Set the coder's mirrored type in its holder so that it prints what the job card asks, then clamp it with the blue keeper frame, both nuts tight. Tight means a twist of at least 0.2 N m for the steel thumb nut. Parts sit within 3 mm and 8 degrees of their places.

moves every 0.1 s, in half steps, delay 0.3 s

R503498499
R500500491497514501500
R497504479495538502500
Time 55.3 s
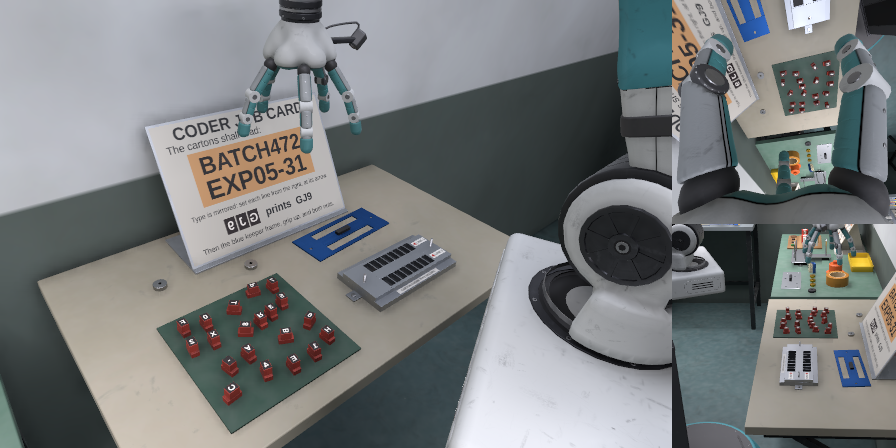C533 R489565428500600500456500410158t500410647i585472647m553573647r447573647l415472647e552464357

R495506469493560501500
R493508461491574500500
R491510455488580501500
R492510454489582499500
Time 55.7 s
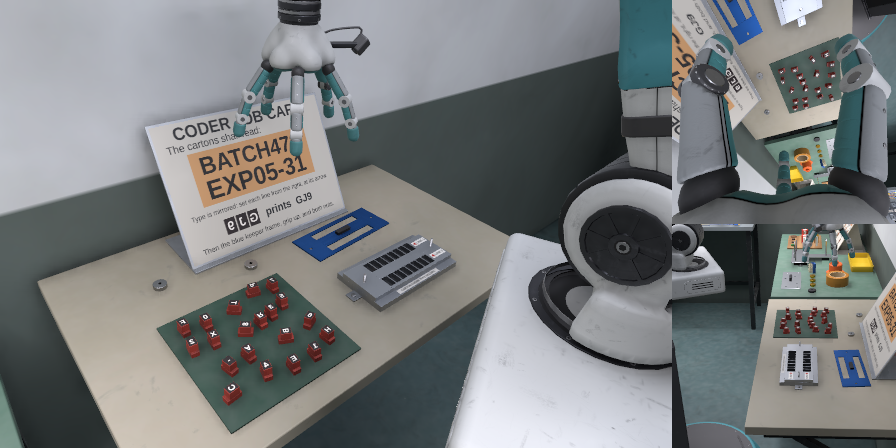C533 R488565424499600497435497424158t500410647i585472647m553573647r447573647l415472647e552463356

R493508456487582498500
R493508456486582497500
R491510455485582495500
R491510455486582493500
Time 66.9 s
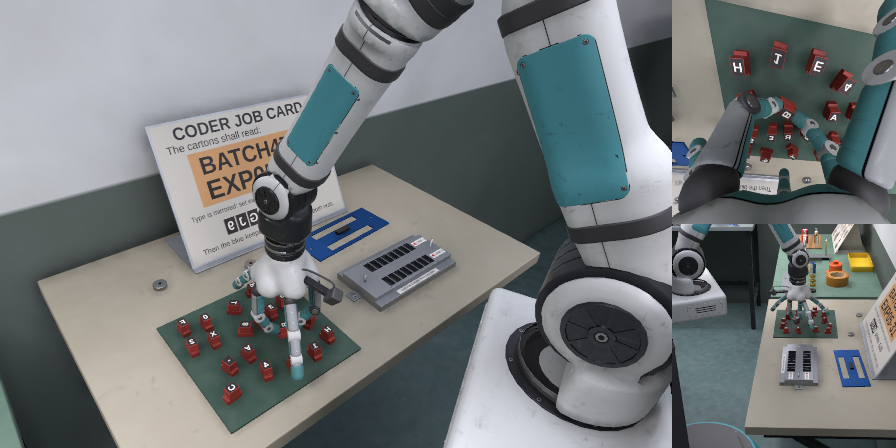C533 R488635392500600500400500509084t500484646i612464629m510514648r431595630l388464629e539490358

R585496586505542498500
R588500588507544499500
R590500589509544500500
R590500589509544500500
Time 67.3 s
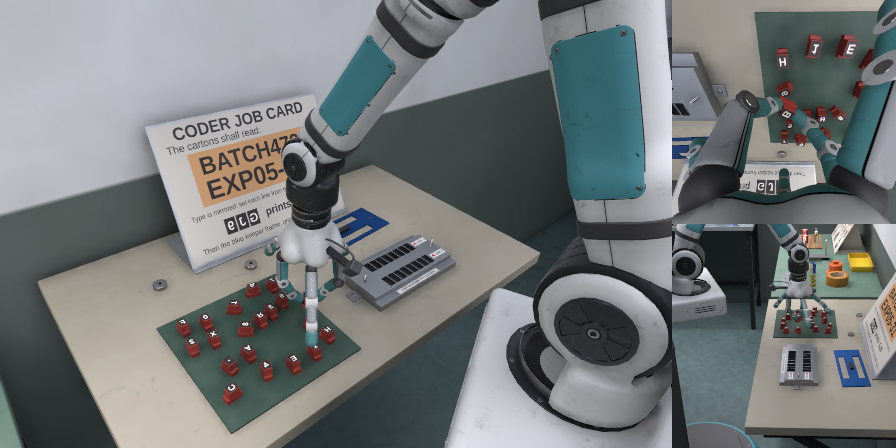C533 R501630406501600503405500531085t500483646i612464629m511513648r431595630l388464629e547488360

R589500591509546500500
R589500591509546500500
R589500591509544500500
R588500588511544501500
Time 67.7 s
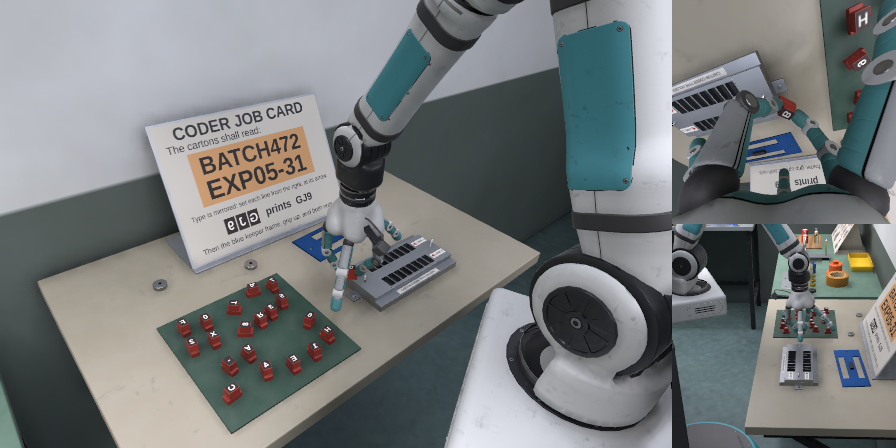C533 R520630425502600508421497561085t500483646i612464629m511513648r431595630l388464629e553489367

R585502585510542503500
R576506577510538503500
R557512557506530501500
R536516536504518500500
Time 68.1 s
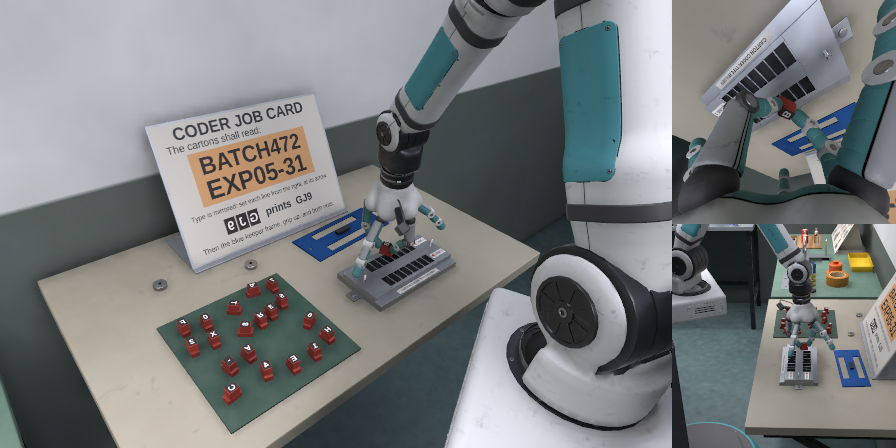C533 R539630444504599513445492583085t500483646i612464629m511513648r431595630l388464629e558491375

R518512518504508500500
hold
hold
hold
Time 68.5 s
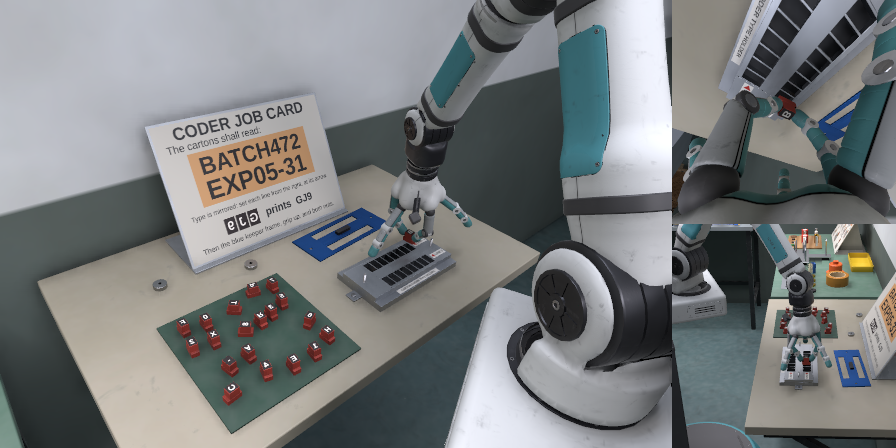C533 R549633455505599515461488591085t500483646i612464629m511513648r431595630l388464629e561494381

hold
hold
R499498497
R497498496
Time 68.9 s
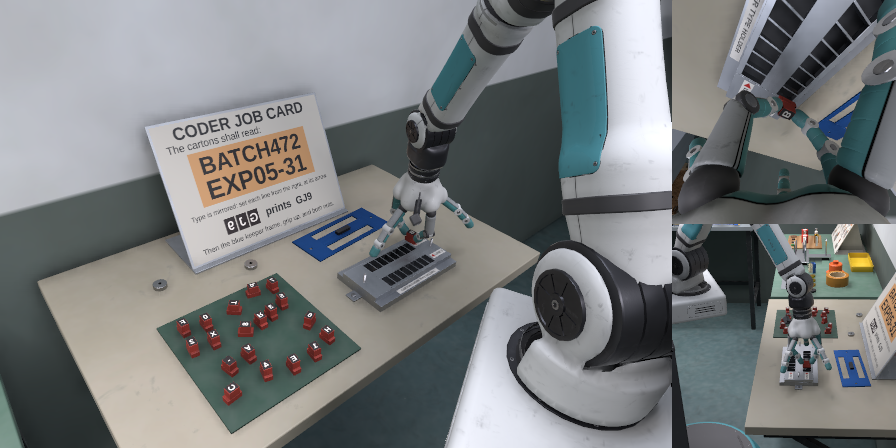C533 R550633456505599516462487591085t500483646i612464629m511513648r431595630l388464629e561494381

hold
hold
hold
hold
hold
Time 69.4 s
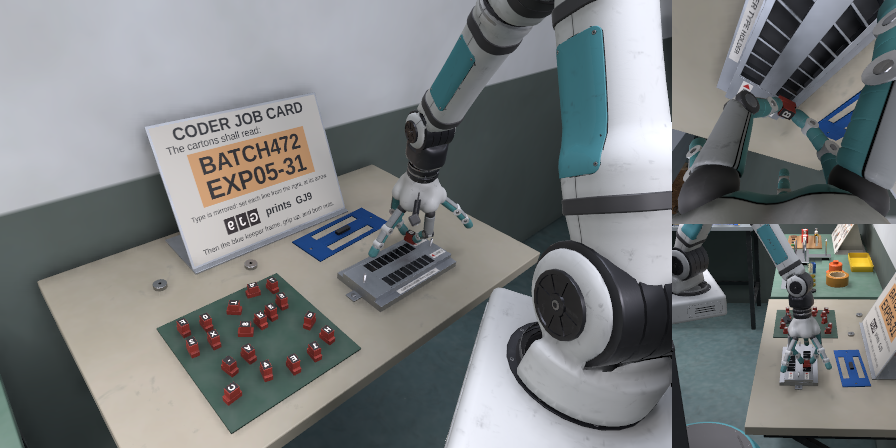C533 R549633455505599516462487591085t500483646i612464629m511513648r431595630l388464629e561494381

hold
R504504497510504507500
R504510496518508513500
R504512496513506511500
R502512496
R500510500
R501506498
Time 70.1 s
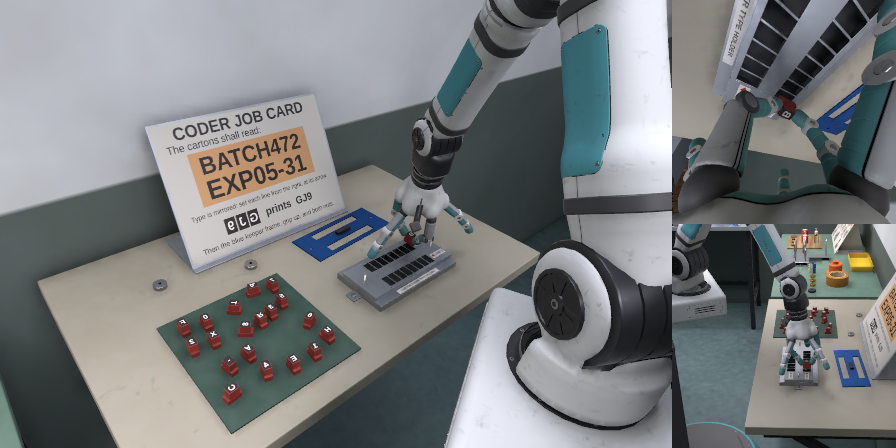C533 R550635455500597524466477591085t500483646i612464629m511513648r431595629l388464629e562493380

R499502497
R500500496
R500500496
R502500496497500501500
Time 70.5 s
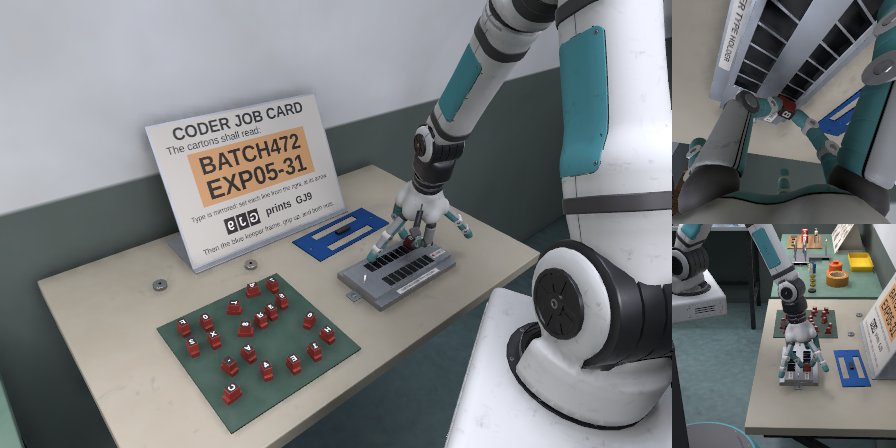C533 R549637455499597524466477591085t500483646i612464629m511513648r431595629l388464629e562494381

R503500499492500503500
R504502502487500505500
R504504506484500505500t500503500m497498499
R502506505484500505500m496498499
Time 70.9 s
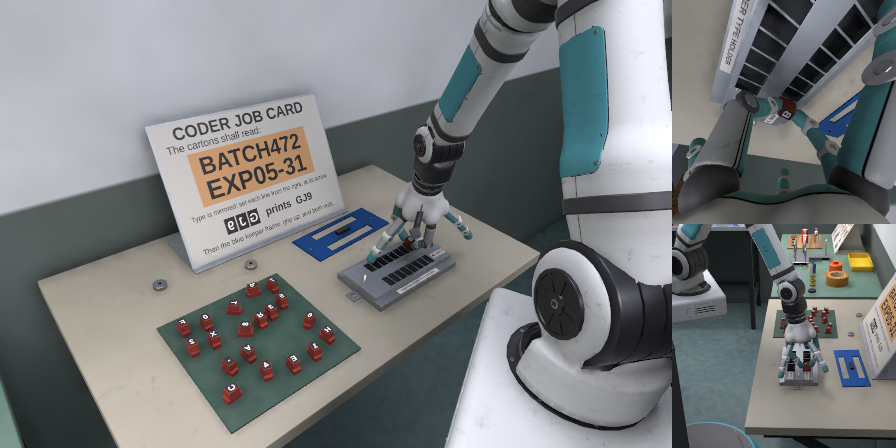C533 R550637455499598521466479592085t500483646i612464629m511513648r431595629l388464629e562494381

R501506503487500505500m496498498
R501506503491500505500t500502500
Rt500501499
Rt500500499m498496498
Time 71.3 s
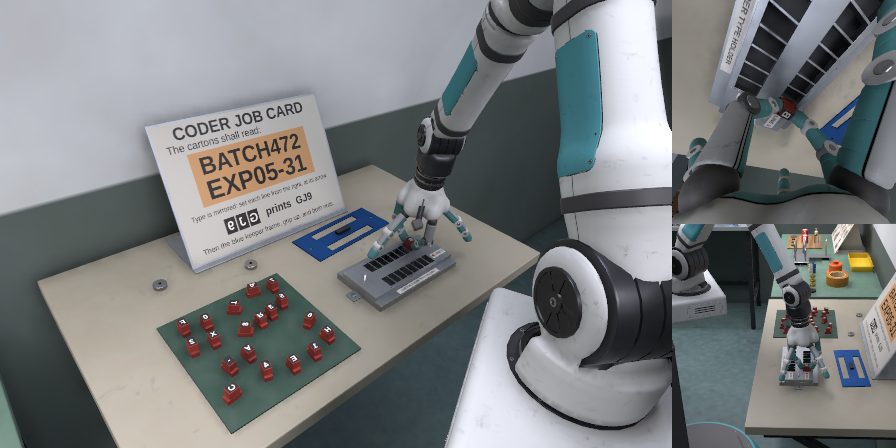C533 R550639456495599510467489594084t500484647i612464629m509514649r431595629l388464629e563497386

hold
R501500498m500497499
Rm500496499
Rt500502500
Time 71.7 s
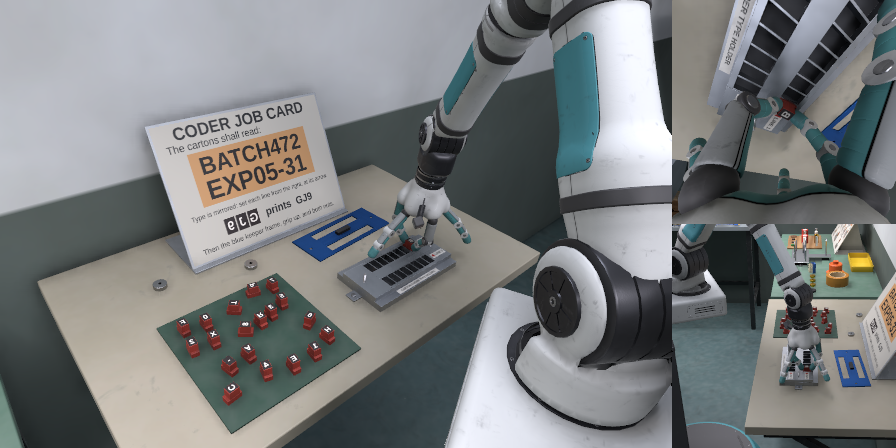C533 R550639456494599509467490594084t500483647i612464629m509513648r431595629l388464629e563498387

Rt500503500
hold
Rt500498500m502500500
Rm502501500
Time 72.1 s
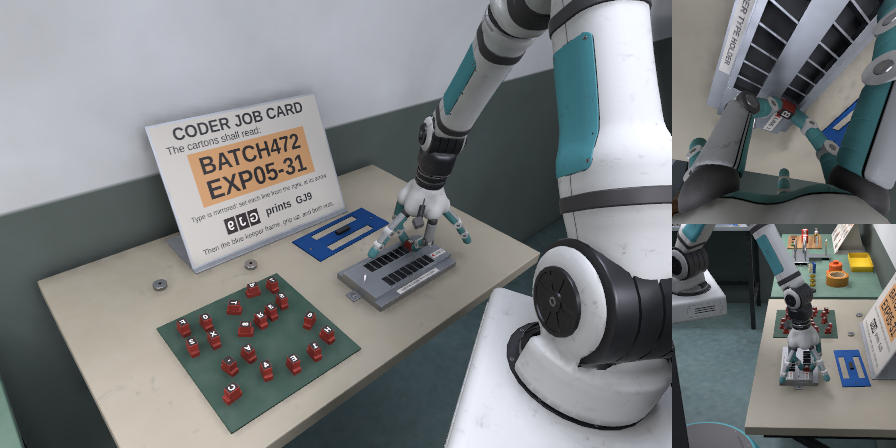C533 R550639456494599509467490594084t500483647i612464629m510513648r431595629l388464629e563498387

hold
Rt500498499m501501500
Rm500501500
Rt500498500
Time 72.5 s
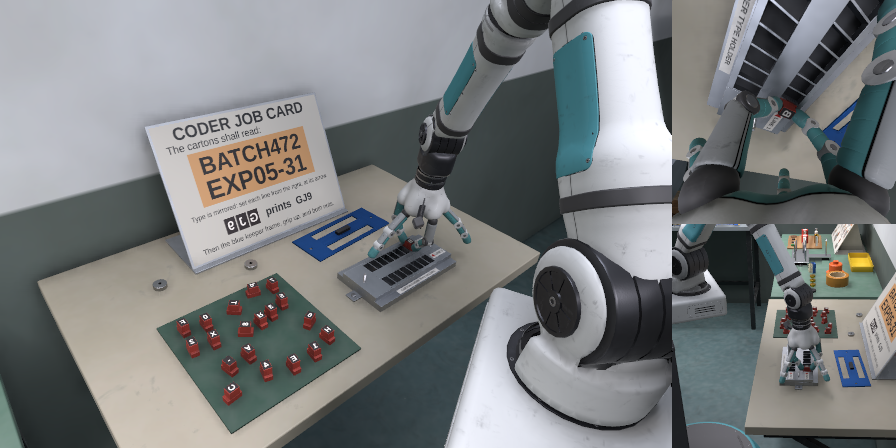C533 R550639456494599509467490594086t500483647i612464629m512514649r431595629l388464629e563498387

Rt500497501
Rt500496501m500502500
hold
Rt500496501m500501500
Rt500496501
Rt500495501m500499499
Rt500495502
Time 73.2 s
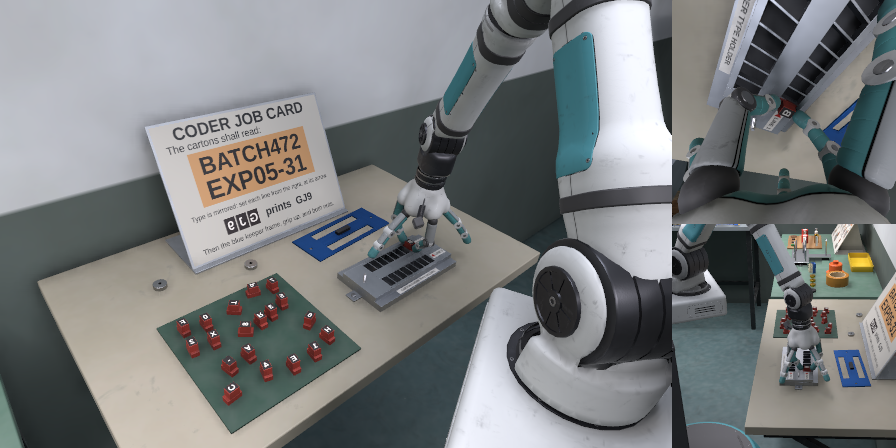C533 R550639456494599509467490594090t500478646i612464629m512516649r431595629l388464629e563498387

R499498497t500497502
R496480494500496500500t500499501
R492458489501488498500t500501501
R474460472502466496500t500502500m500501500
R453480450501440494500t500502499m501501500
R437494438502422492500m501502500
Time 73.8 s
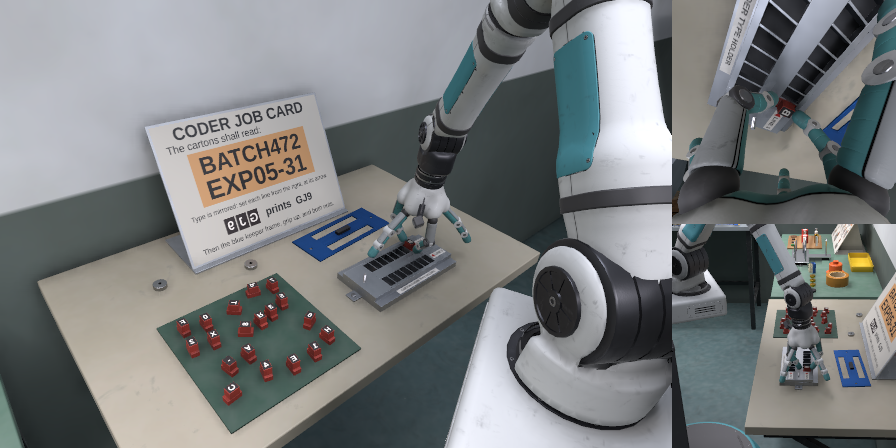C533 R549636455494599508465490593091t500475648i612464629m511515648r431595629l388464629e563496384

R431498432502414492500
R430500430502412492500
R433500429501410494500
R432500431500412496500m500500499
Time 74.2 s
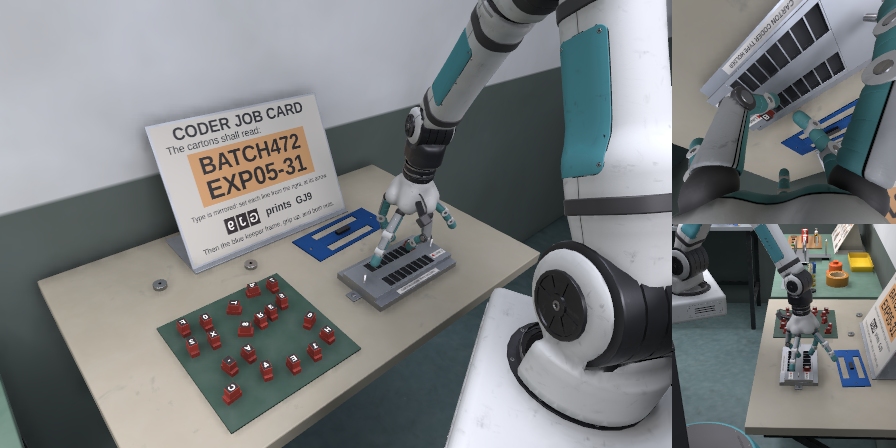C533 R538632445495600507426492567091t500478647i612464629m512516648r431595629l388464629e558492376

R432500431500412496500
R430498430501412494500
R431500428501412494500
R432500431500412496500
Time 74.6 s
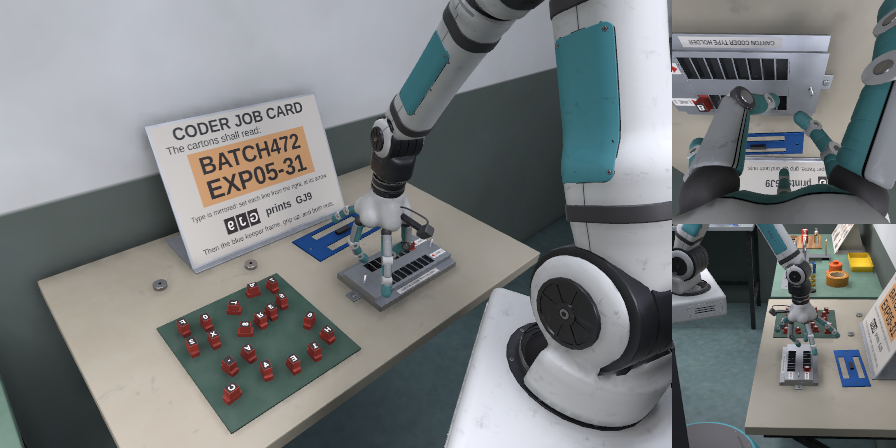C533 R523633430496600506400496506091t500478647i612464629m512517647r431595629l388464629e553490369

R432500431497412496500
R432498431497412496500
R432500431499412497500
R432500431499412497500
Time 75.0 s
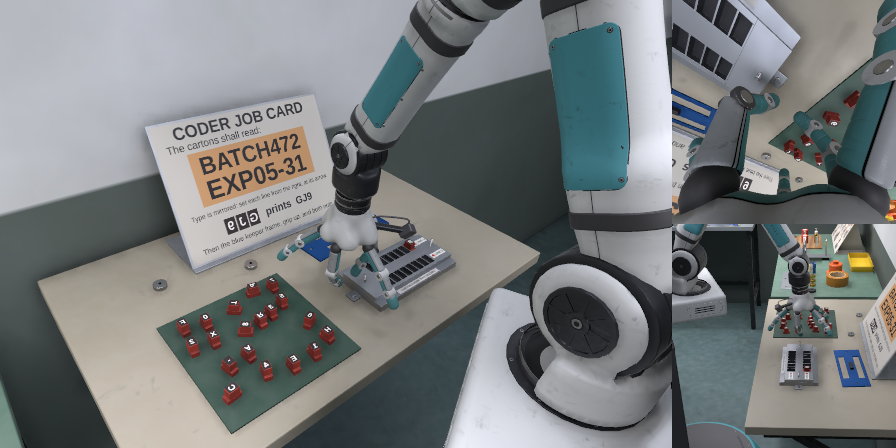C533 R508633415498600505418501443091t500478647i612464629m512517647r431595629l388464629e547489363

R432500431496412498500
R433498431496412498500
R433500433498412499500
R434502434498414499500
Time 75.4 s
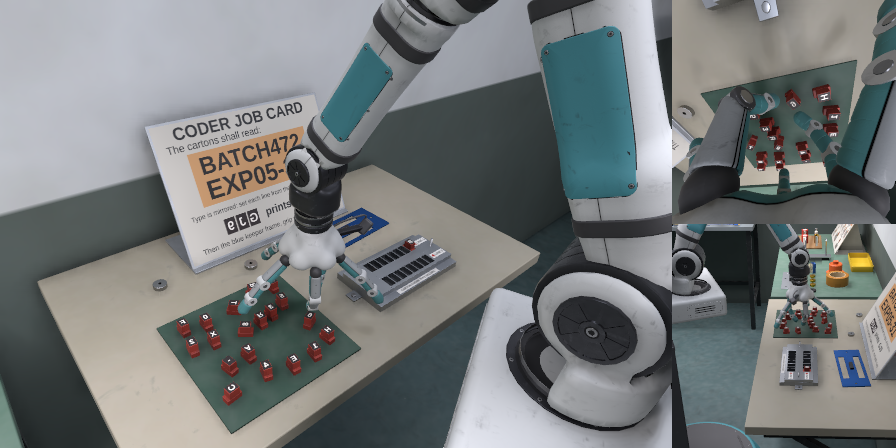C533 R491633397499600502479502402091t500478647i612464629m512517647r431595629l388464629e541490359

R439504439496420498500
R454512453496438500500
R470520470497460501500
R487518485499480502500
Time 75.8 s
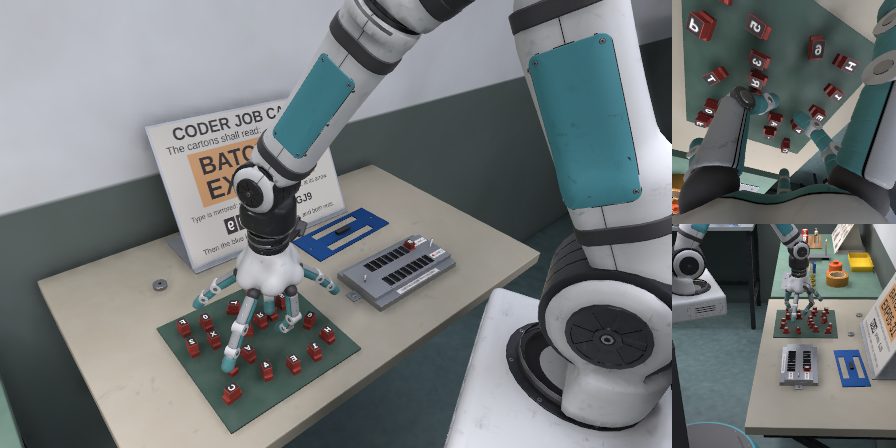C533 R478634385500600501535501407091t500478647i612464629m512517647r431595629l388464629e533492354

hold
hold
hold
R502498501
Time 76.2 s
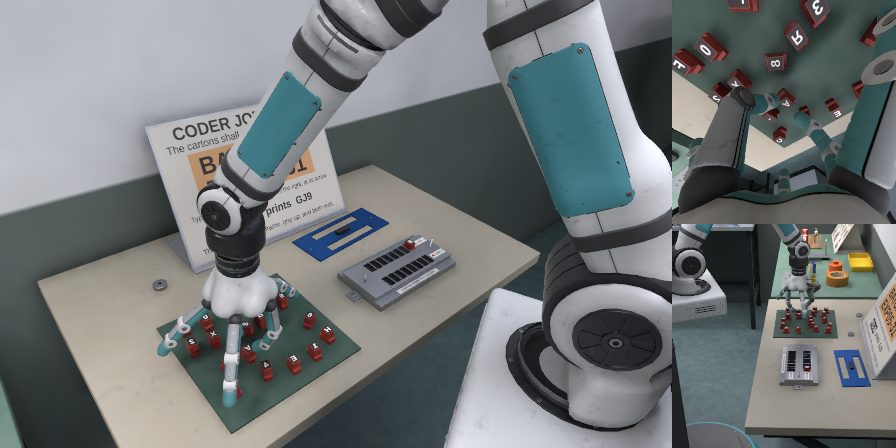C533 R472637379500600500559500419091t500478647i612464629m512517647r431595629l388464629e529494354

hold
hold
hold
R504498502
R505498503
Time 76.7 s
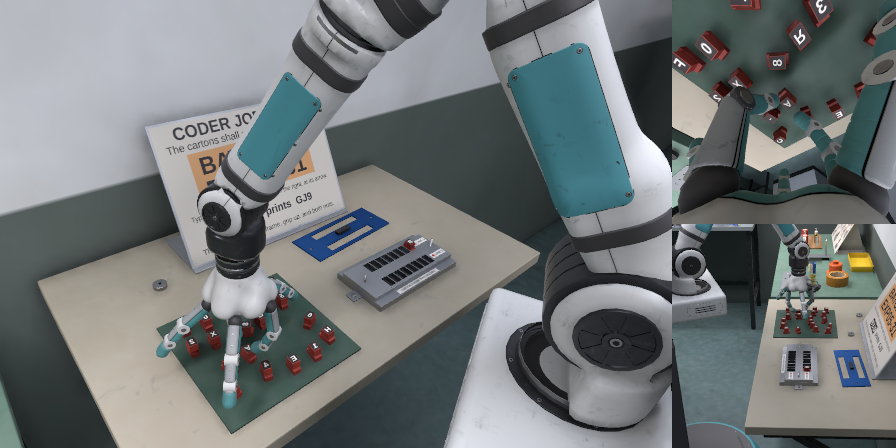C533 R472637379500600500559500419091t500478647i612464629m512517647r431595629l388464629e529494354

hold
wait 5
R502502501500504500500
R504506500500510500500
R504510500
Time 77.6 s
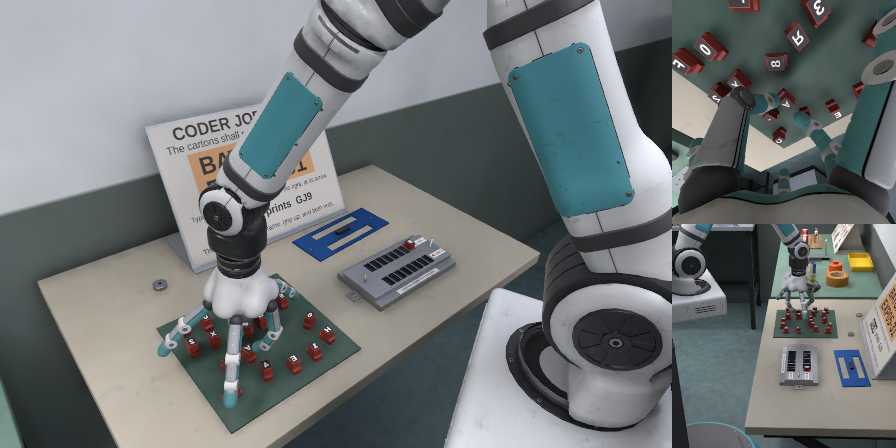C533 R472637379500600500559500419091t500478647i612464629m512517647r431595629l388464629e529494354

R502514501
R502516501
R502514501
R502508501
